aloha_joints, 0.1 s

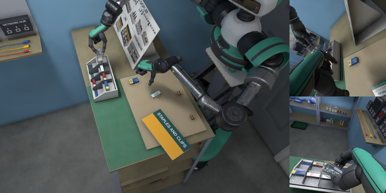R joints 117 45 -119 77 97 -46 57, 655 -226 1061, 1 39 -92, 96 -27 -10, 19, tips 15 29 124, 24 63 125, 6 63 125, -10 42 56, -22 42 51. L joints 79 36 -78 109 65 -55 0, 481 -33 1004, 26 0 -97, -32 94 -8, 53, tips 15 0 124, 15 -93 125, 6 -43 74, -10 -40 66, -21 -39 60. Torso joints 291. Base. Camera 756 674 1926, -21 -53 -82, -94 34 3
[1.382, 0.630, -1.354, 1.911, 1.141, -0.965, -0.006, 0.55, 0.015, 0.000, 0.124, 0.015, -0.093, 0.125, 0.006, -0.043, 0.074, -0.010, -0.040, 0.066, -0.021, -0.039, 0.060, 2.040, 0.786, -2.074, 1.351, 1.697, -0.800, 0.987, 0.19, 0.015, 0.029, 0.124, 0.024, 0.063, 0.125, 0.006, 0.063, 0.125, -0.010, 0.042, 0.056, -0.022, 0.042, 0.051, 0.291, 0.000, 0.000, 0.000]

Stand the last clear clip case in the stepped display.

[1.422, 0.588, -1.377, 1.816, 1.362, -1.038, -0.333, 0.56, 0.015, 0.000, 0.124, 0.015, -0.093, 0.125, 0.006, -0.043, 0.074, -0.010, -0.040, 0.066, -0.022, -0.039, 0.059, 2.012, 0.721, -2.073, 1.239, 1.704, -0.820, 0.839, 0.04, 0.016, 0.040, 0.120, 0.023, 0.057, 0.124, 0.006, 0.056, 0.123, -0.010, 0.042, 0.056, -0.022, 0.042, 0.051, 0.292, 0.000, 0.000, -0.001]
